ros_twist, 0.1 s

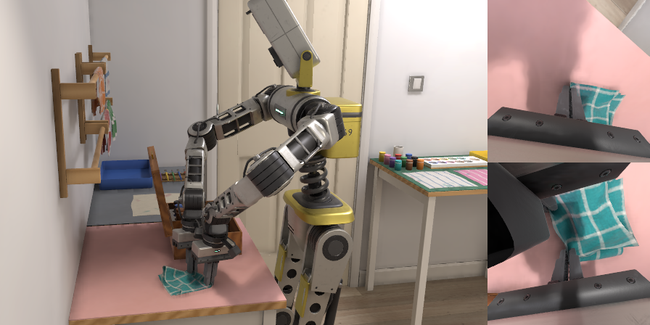R 392 102 15, 4 9 -99, 95 29 6, 5. L 356 184 15, 10 -9 -99, 95 29 7, 2. Base. Camera 572 1535 716, -22 -94 -25, -98 22 2

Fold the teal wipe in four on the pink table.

right_twist: {linear: {x: 0.000, y: 0.000, z: 0.030}, angular: {x: 0.00, y: 0.00, z: 0.00}}
right_gripper: {position: 0.007}
left_twist: {linear: {x: 0.000, y: 0.000, z: 0.030}, angular: {x: 0.00, y: 0.00, z: 0.00}}
left_gripper: {position: 0.000}
cmd_vel: {linear: {x: 0.000, y: 0.000}, angular: {z: 0.00}}
